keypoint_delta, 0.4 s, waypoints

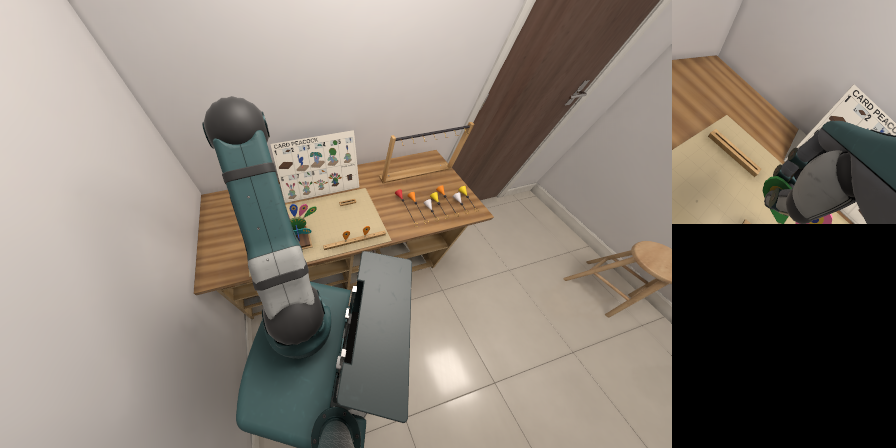R -266 755 584, -5 100 1, -29 -2 96, 0, tips 15 39 124, 22 51 125, 3 52 125. Base. Head -78 54. Camera 1718, 0 81 58, 100 0 0

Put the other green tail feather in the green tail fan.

R510513501499500503500500503t501512496i499492497m501495497 B500500500
